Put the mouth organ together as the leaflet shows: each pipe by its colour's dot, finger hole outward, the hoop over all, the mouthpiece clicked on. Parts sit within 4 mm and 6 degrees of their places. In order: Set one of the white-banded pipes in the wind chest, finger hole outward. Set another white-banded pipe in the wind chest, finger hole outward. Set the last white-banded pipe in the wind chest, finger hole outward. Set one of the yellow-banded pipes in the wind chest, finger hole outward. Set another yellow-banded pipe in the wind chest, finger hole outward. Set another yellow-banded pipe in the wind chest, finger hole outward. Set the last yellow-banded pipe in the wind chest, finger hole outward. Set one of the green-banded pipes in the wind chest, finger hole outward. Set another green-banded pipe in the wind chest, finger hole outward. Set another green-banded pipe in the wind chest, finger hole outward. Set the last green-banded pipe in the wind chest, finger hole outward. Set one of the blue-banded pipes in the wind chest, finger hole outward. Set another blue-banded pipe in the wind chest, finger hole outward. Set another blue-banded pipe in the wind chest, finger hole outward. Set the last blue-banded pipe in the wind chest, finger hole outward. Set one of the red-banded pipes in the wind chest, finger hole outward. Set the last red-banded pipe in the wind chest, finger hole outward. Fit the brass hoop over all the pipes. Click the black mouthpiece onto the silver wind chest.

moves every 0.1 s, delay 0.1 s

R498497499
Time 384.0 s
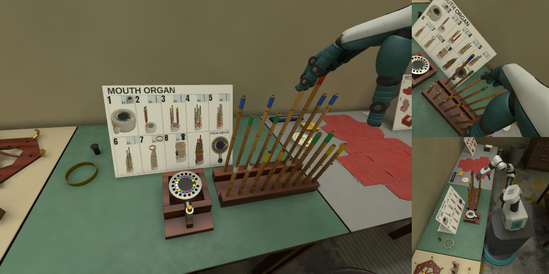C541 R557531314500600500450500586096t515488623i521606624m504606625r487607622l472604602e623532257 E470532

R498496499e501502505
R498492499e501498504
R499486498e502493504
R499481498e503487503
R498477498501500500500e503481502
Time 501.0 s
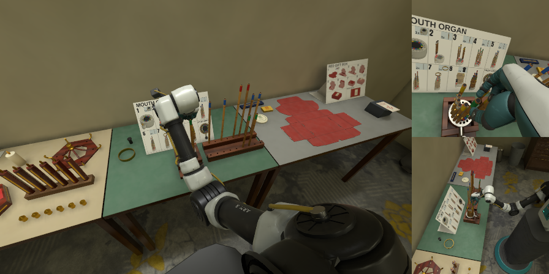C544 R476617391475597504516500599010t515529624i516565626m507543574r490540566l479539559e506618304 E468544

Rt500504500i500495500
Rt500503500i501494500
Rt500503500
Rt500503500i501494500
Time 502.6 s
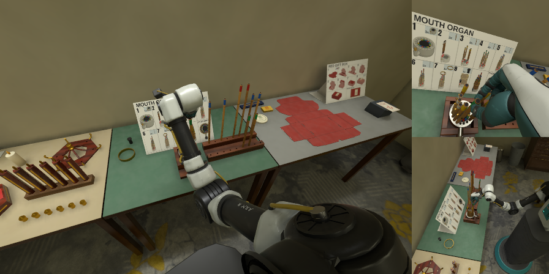C544 R476617391474597502506500600000t515535624i516556625m507544565r490541558l479540552e508618306 E468544

Rt501504499i501496499m500500499
Rt500501500i500499500m500500501r500500501l500499501
Rt500498500i500502500
Rt500496500i499504500
hold
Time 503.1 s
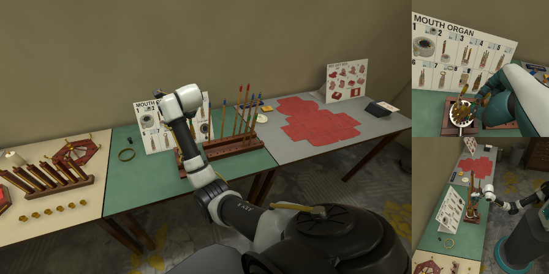C544 R476617391474597502506500600003t515533624i516558626m507544565r490541558l478539553e508618306 E468544

Ri499504500m500500501l501500501
Rt500501500m500499503r500500503l501500503
Rt500501500m500498504r500500504l500500503
R500492498t500499500i500503500m500498504r500500504l500499503
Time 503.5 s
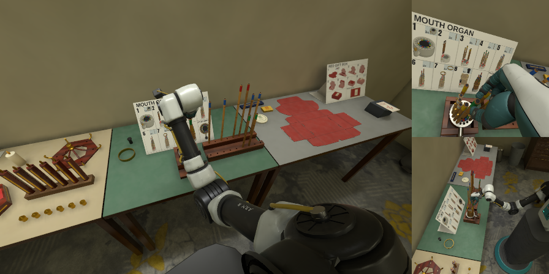C544 R476617391474597502506500600007t515531624i515562626m507543568r490541560l479539555e508618306 E468544

R501480498m499500502r500500503l500500502
R511474502500496499500m499500502
R529478508500489497500m500500502r500500502l501500502
R547488514500483496500m500500502
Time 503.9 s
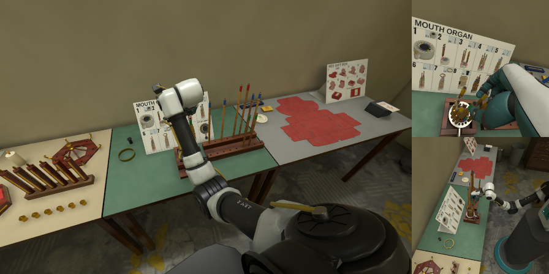C544 R478611392475597501503500600008t515530624i515564626m506542571r490541564l478539557e513616312 E468544

R557496517501479495500m500501502l500500502
R560502517501478495500r500499501
R560503517501477495500
R559504516502477495500m500501501
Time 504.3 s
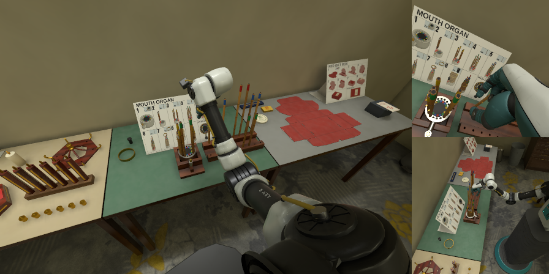C544 R500610399483598496475500597009t515530624i515565626m506543573r490540566l479539559e542612321 E468544

R558504516503477495500
R558504516503478495500
R559504517503478496500
R560504517503478496500
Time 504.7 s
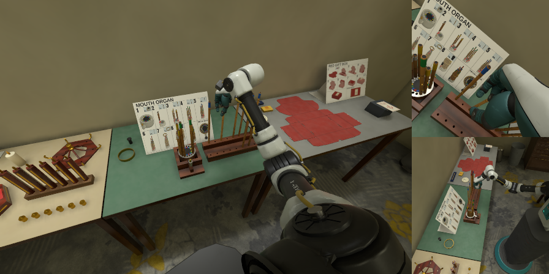C544 R523612406492600495446500584009t515530624i515565626m506543574r490540566l479539560e566601323 E468544

R560504517504478496500
R555503515504479497500
R548503513504481497500
R536506509503486497500
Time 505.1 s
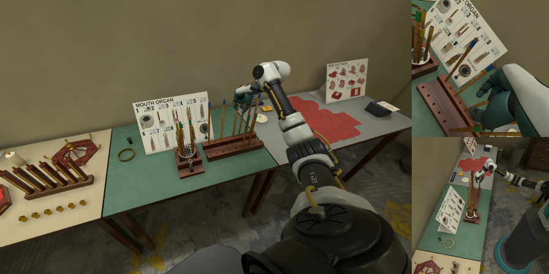C544 R546615413497600497424500565009t515530624i515565626m506543574r490540566l479539560e573591326 E468544

R522511505502491498500
R511511501501495499500
R504506499
hold
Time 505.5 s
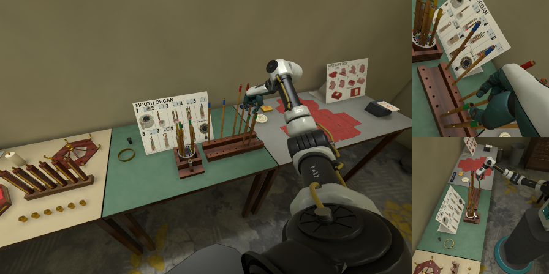C544 R555619416499600499417500556009t515530624i515565626m506543574r490540566l479539560e572589327 E468544

hold
hold
hold
R498505499501501500500
R497513500501501499500
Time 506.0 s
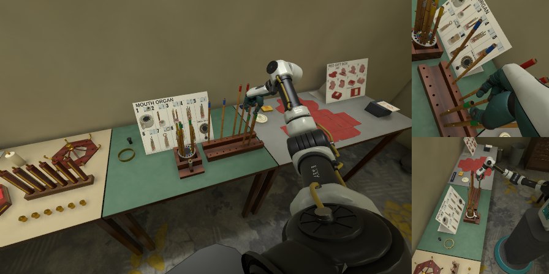C544 R555620416500600500417500556009t515530624i515565626m506543574r490540566l479539560e572589327 E468544

R497518500
R498516499t500504500i500494500
R498509499
R499502498t500504500i501493499
